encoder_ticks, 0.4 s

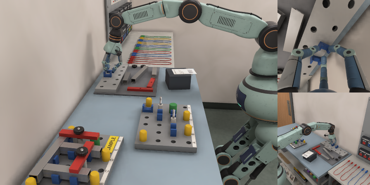R joints 5 60 37 2 62 -6, 731 -57 925, 21 1 -98, 98 1 21, 30, tips 0 -23 147, 20 11 146, -20 12 147. Torso joints 277. Base. Camera 425 1221 1370, 11 -91 -41, -99 -12 0
2103,2735,2472,2075,2756,1974,30,0,-23,147,20,11,146,-20,12,147,277,0,0,2048

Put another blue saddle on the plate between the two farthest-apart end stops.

2103,2736,2483,2074,2744,1981,29,0,-22,147,20,12,146,-19,12,147,277,0,0,2048
